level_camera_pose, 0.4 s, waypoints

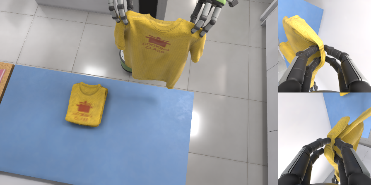R -63 609 453, 8 58 -81, 37 74 56, 0, tips 20 9 139, 18 19 152, -18 6 147, -18 -7 149. L 193 609 409, -35 57 -75, 16 -75 -65, 0, tips 18 2 147, 18 -13 148, -18 -7 149, -18 6 146. Base. Camera 2000, -1 95 30, 100 1 0
R484652363508558419537574556000t500500500i500500500m500500500r500500500 L548652352465557425516425435000t500500500i500500500m500500500r500500500 B500500500

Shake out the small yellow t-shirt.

R484652364508558419537574556000t498509496i500450469m500464477r500538475 L548652352465557426516426435000t500475484i500539476m500540473r500468479
